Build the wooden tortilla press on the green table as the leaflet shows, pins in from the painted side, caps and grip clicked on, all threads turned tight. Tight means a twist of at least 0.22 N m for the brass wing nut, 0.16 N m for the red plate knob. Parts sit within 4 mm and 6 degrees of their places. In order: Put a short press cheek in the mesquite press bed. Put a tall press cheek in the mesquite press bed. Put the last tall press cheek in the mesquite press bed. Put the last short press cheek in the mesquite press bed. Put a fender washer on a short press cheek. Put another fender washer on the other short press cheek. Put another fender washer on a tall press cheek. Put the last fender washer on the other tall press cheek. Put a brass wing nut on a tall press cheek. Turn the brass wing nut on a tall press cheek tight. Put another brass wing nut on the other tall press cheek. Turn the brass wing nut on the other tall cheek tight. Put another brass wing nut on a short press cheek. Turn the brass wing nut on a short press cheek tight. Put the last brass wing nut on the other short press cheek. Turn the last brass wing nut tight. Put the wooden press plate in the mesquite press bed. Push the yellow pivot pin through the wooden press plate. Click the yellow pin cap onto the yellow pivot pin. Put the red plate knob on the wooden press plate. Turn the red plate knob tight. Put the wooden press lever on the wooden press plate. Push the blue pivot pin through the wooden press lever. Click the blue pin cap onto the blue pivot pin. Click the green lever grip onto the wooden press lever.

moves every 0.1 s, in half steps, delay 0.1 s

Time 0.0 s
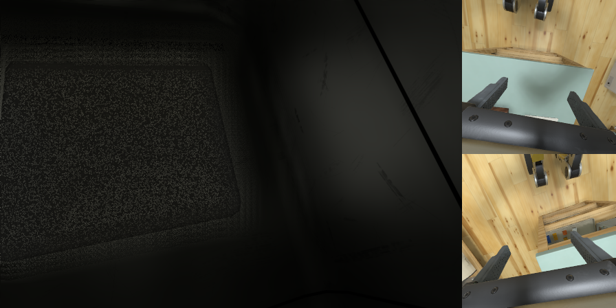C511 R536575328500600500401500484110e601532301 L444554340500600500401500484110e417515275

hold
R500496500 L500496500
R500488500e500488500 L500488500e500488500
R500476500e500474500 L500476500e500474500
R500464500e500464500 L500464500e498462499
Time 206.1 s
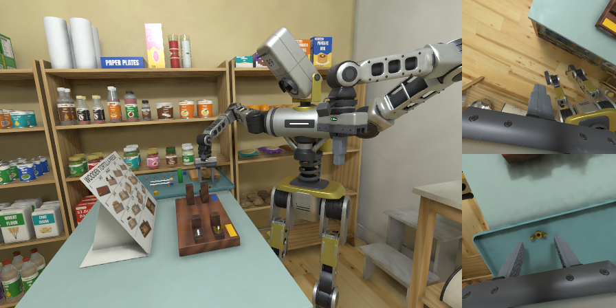C511 R464600553500600500403500475054e507513602 L569544404500600500454500589000e641483410

R500528500500498500500
R501534502
R499534502
R500530500
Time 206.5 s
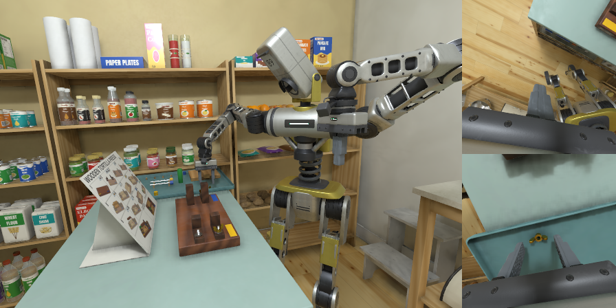C511 R464605553500600500403500474054e504513601 L569544404500600500454500589000e641483410

R501526498e487510496
R500516500e494510498
hold
hold
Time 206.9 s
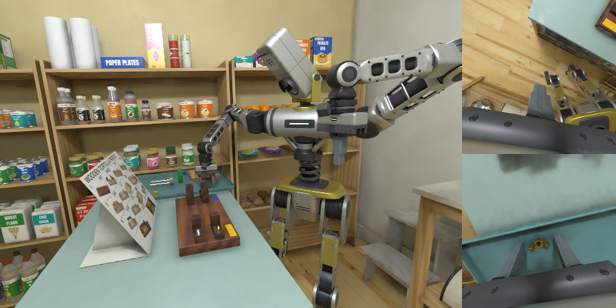C511 R464610554500600500403500474054e502515601 L569544404500600500454500589000e641483410

R500498500500500500460
R500500500500500500460
R500500500500500500460
R500500500500500500490
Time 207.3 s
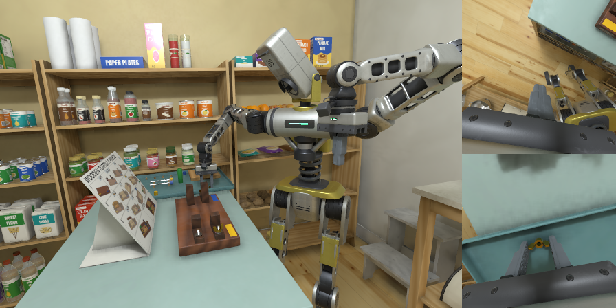C511 R464610554500600500403500474037e502515601 L569544404500600500454500589000e641483410

R500500500500500500490
R500500500500500500490
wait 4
R500466500
R501430498
R501404498e546480513
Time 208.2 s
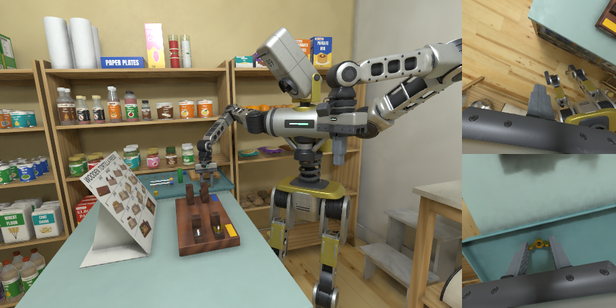C511 R464606554500600500403500474037e503514601 L569544404500600500454500589000e641483410

R496396493501498498500e537486510
R484400477499494498500e506490500
R469412456497490495500e467500491
R455444431497486495500e427512478
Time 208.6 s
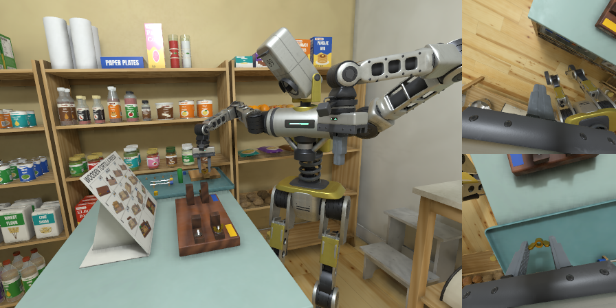C511 R462585550500600499404500471037e509511603 L569544404500600500454500589000e641483410

R443476413495482495500e397522459
R445496401495480495500e390526446
R450498397495480496500e396528435
R459500393497482497500
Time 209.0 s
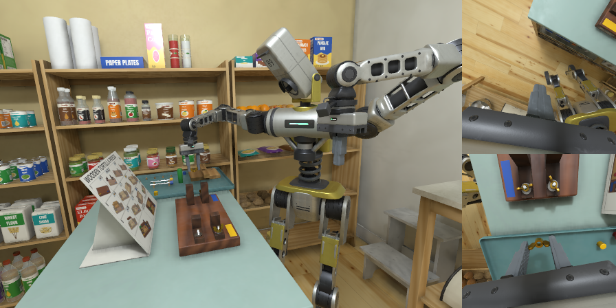C511 R451579532505600497409503459037e490515595 L569544404500600500454500589000e641483410

R468500391497482497500
R474500391496482499500
R481500389498482499500
R490500389498482499500
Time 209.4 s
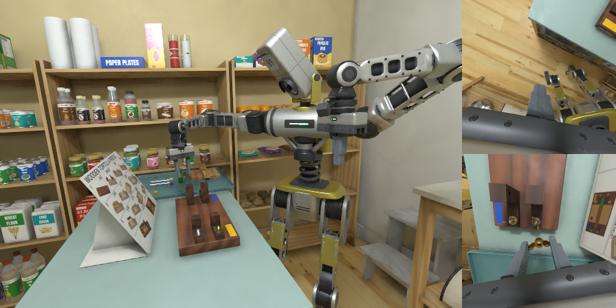C511 R444579509508600495415504447037e471521579 L569544404500600500454500589000e641483410

R496500389498482499500
R502498388499482502500
R509500388499482502500e463520396
R517500388499484502500
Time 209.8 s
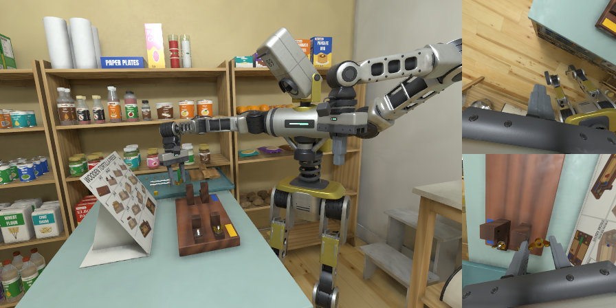C511 R444579485509600497423504436037e459528559 L569544404500600500454500589000e641483410

R523500390499484504500
R530500392499484504500
R535500396499484504500
R541500397501484504500
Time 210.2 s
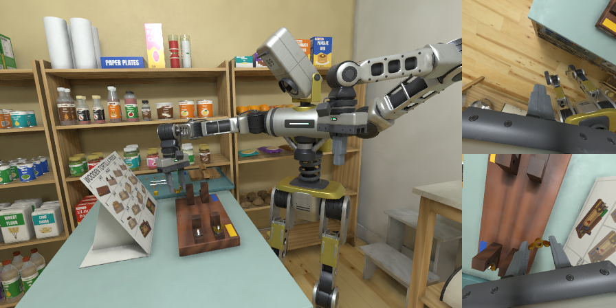C511 R449579461507600497431503427037e455531536 L569544404500600500454500589000e641483410

R547500399501482504500
R554498403500482506500
R559500407500484506500
R561506409500486506500
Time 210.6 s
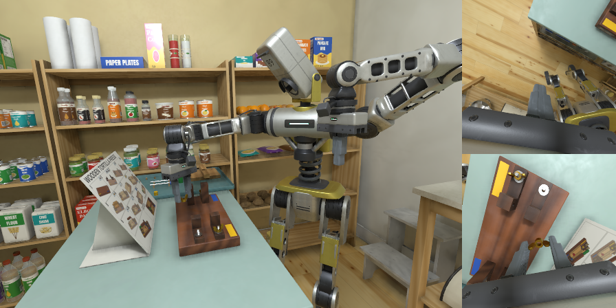C511 R459579440504600499441502419037e457532515 L569544404500600500454500589000e641483410

R559516415500486506500
R547534436499488504500
R530550459499492502500
R514556481
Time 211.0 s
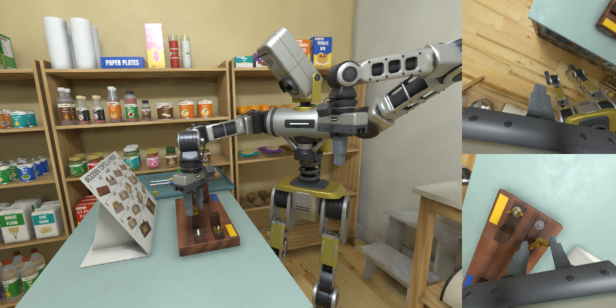C511 R470584424500600500449500414037e464533497 L569544404500600500454500589000e641483410

R504550493
R502530501
R499510502
hold
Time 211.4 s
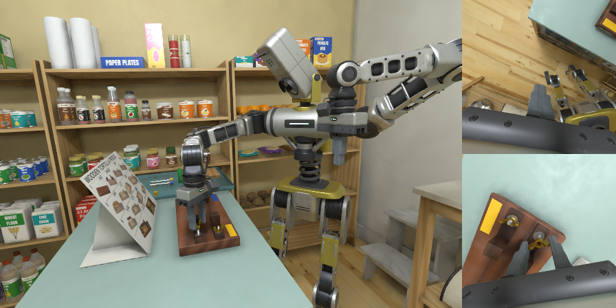C511 R472593422500600500450500414037e466538494 L569544404500600500454500589000e641483410

hold
R500500500
R500502500
R500506500
R500508500499500502500
R500510500
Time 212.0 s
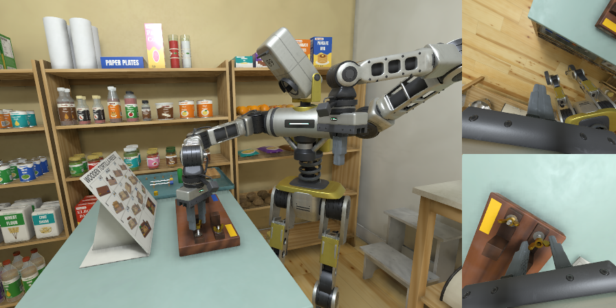C511 R472593422500600500449500414037e466538494 L569544404500600500454500589000e641483410

R500510500
R500510500
R500510500
R500510500
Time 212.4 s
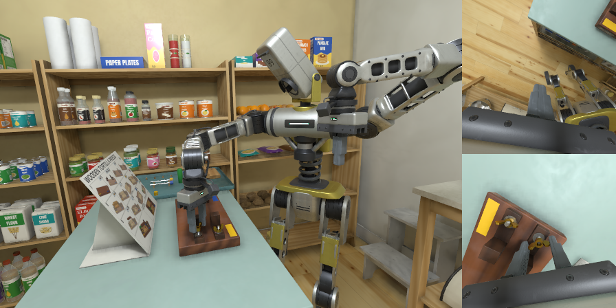C511 R472596422499600500449500414037e466539494 L569544404500600500454500589000e641483410

R500510500
R500510500
hold
hold
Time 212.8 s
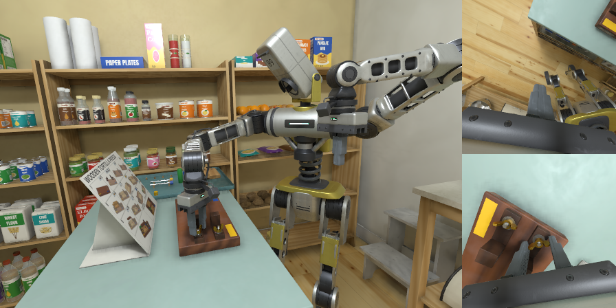C511 R472598422499600500449500414037e466540494 L569544404500600500454500589000e641483410

R500502500500500500510
hold
hold
hold
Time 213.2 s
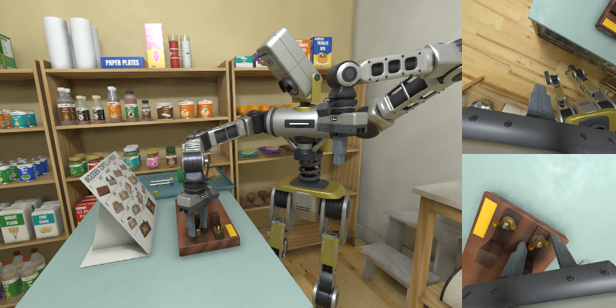C511 R472598422500600500449500414047e466540494 L569544404500600500454500589000e641483410

R502500499
R513498489
R524496480
R523496469
R510498463
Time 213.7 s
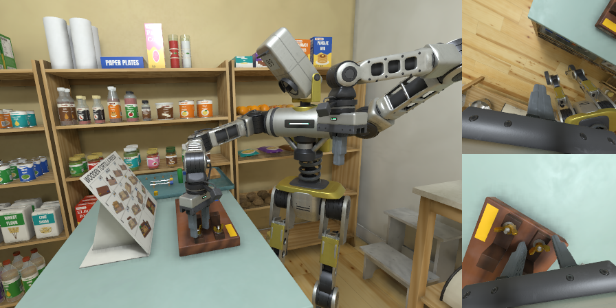C511 R474598420500600500449500414047e468540492 L569544404500600500454500589000e641483410

R491500464
R475500470
R467500478
R464500486
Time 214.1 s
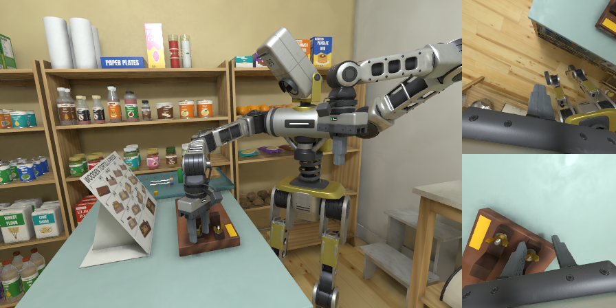C511 R473597413500600500449500414047e473539485 L569544404500600500454500589000e641483410

R467500499
R470500510
R467500520
R470500527
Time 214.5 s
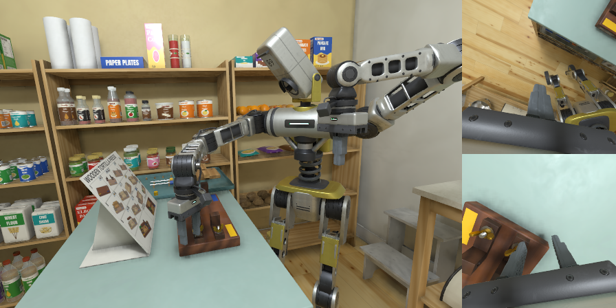C511 R467597412500600500449500414047e474538484 L569544404500600500454500589000e641483410

R484502533500500500500
R502502536
R519502530
R529502523
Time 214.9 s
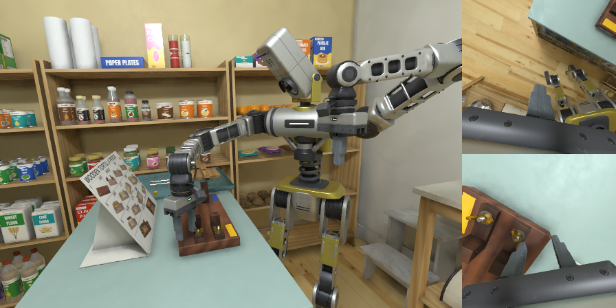C511 R464597418500600499449499414046e469538491 L569544404500600500454500589000e641483410

R536502506
R536500491
R535500481
R530500473
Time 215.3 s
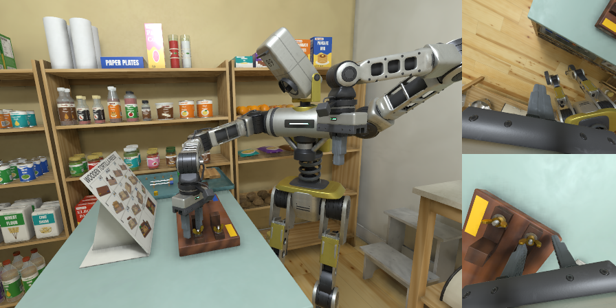C511 R469598420499600500449500414047e468539492 L569544404500600500454500589000e641483410

R515500467
R497500466
R481498470
R471498477
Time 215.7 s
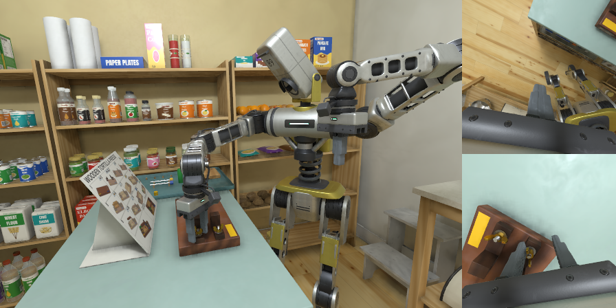C511 R473598414500600500449500414047e472539486 L569544404500600500454500589000e641483410

R465500492
R467500507
R467500520
R470500525
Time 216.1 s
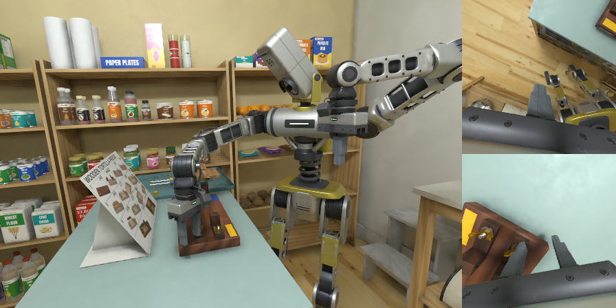C511 R467598412500600500449500414047e474538484 L569544404500600500454500589000e641483410

R483502533
R500502535
R516502532
R526502524
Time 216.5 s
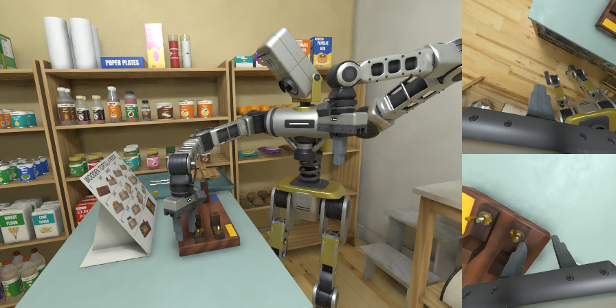C511 R464598418500600499449499414046e469538490 L569544404500600500454500589000e641483410

R535502510
R535502493
R534500483
R532500476
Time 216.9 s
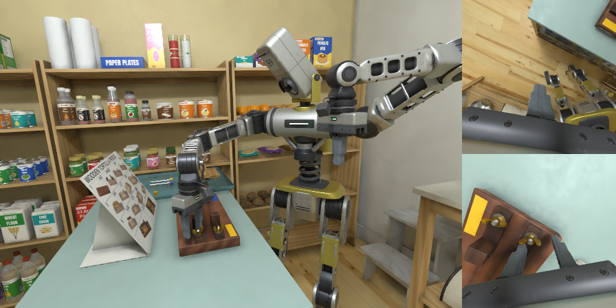C511 R469598420499600500449500414047e468539492 L569544404500600500455500589000e641483410

R519500468
R501500465
R484500468
R472498475
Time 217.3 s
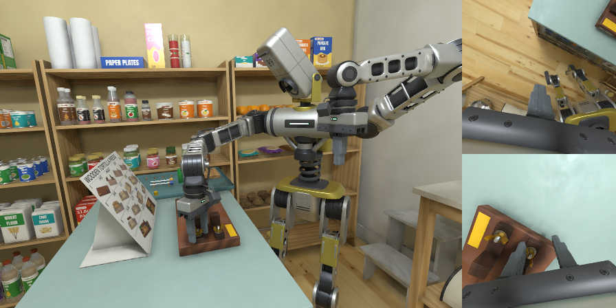C511 R473598415500600500449500414047e472539486 L569544404500600500454500589000e641483410

R465500490
R465500505
R466500517
R468500524
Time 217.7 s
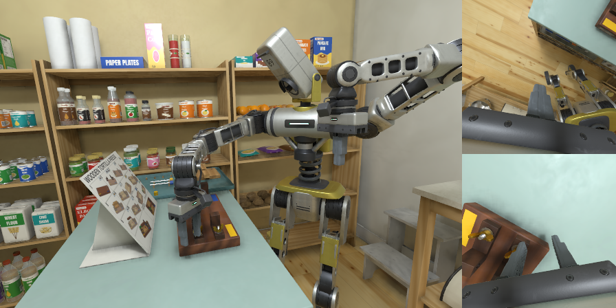C511 R467598412501600500449500414047e474538484 L569544404500600500454500589000e641483410

R481502532
R499502535
R514502533
R526502526
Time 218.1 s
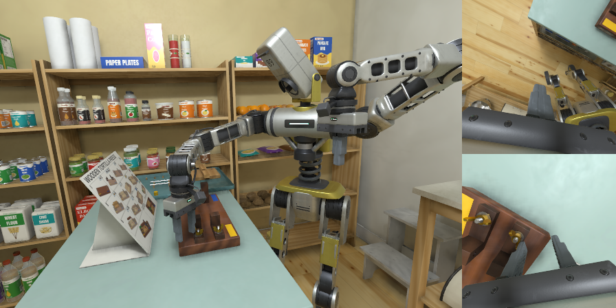C511 R463598418500600499449499414046e469539490 L569544404500600500454500589000e641483410

R532502513
R537500496
R535500485
R534500476
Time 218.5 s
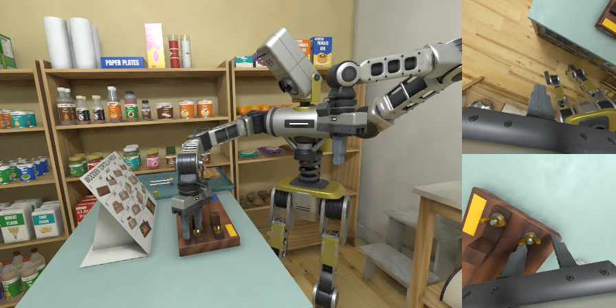C511 R468599420499600500449500414047e467539493 L569544404500600500455500589000e641483410

R521500469
R503500466
R486500467
R475500472
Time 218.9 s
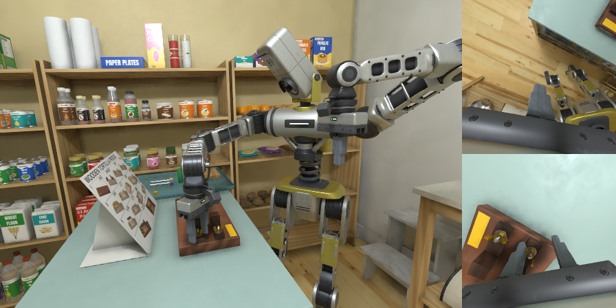C511 R473599415500600500449500414048e472539487 L569544404500600500454500589000e641483410

R466500486
R464500502
R465500515
R469500522
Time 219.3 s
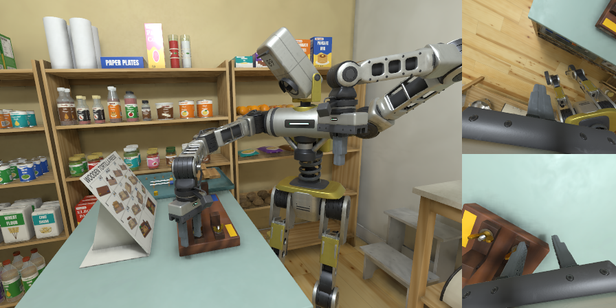C511 R467599412501600500449500414047e474538483 L569544404500600500454500589000e641483410

R481500532
R494502536
R511502534
R523502529
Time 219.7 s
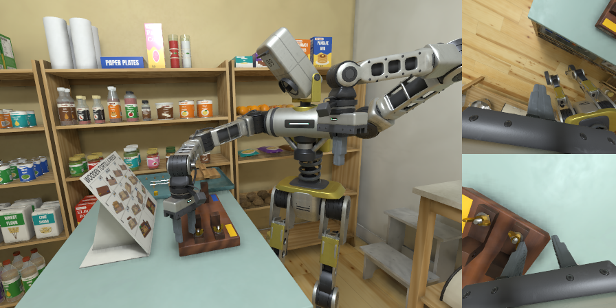C511 R463599417500600499449499414046e469539489 L569544404500600500454500589000e641483410

R531502515
R536502498
R535500485
R533500480
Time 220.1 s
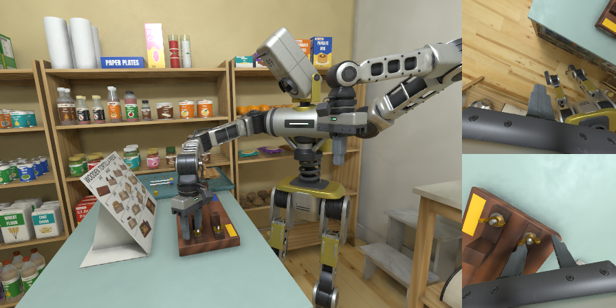C511 R468599421499600500449500414047e467539493 L569544404500600500455500589000e641483410

R521500485
hold
hold
hold
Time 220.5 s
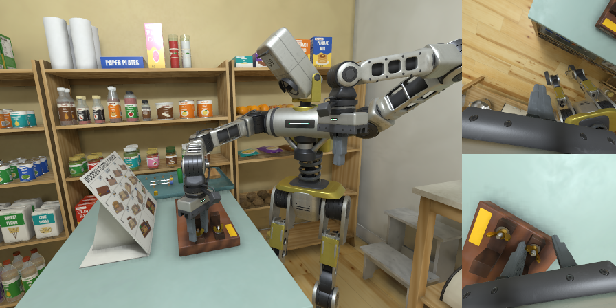C511 R473599418500600500449500414047e469540490 L569544404500600500454500589000e641483410

R500500484
R502500471
R503498476
R503498490
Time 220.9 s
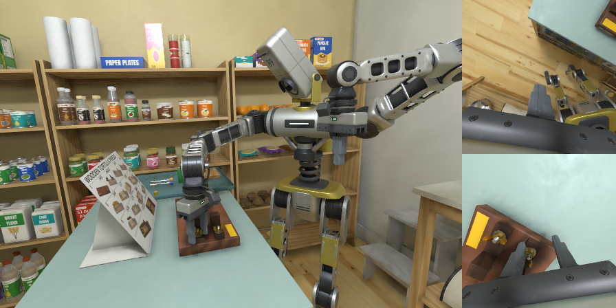C511 R473599415500600500449500414047e471539487 L569544404500600500454500589000e641483410

R503498513
R504500530
R495502540
R485502539500506500500
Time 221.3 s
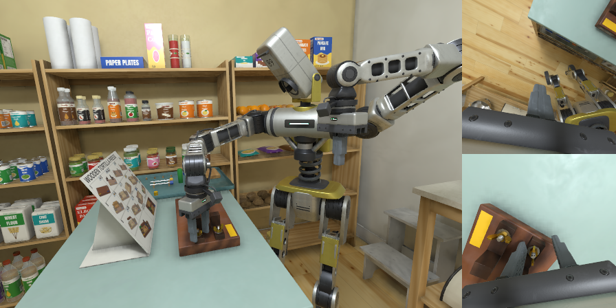C511 R474599418500600500449500414047e470540489 L569544404500600500454500589000e641483410

R487500525500536500500
R495500509500570500500
R502500501501586498500
R500500500501582498500
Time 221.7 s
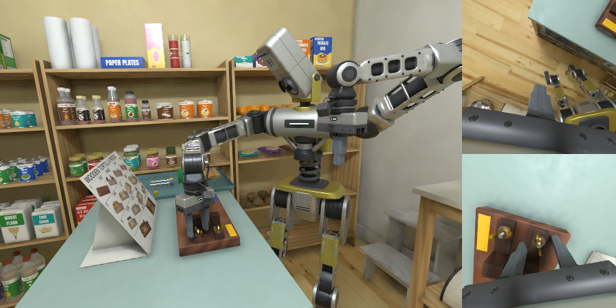C511 R472599422500600499423499436047e466540495 L569544404500600500454500589000e641483410

R498500499500552500500
R500500500500520500500
hold
hold
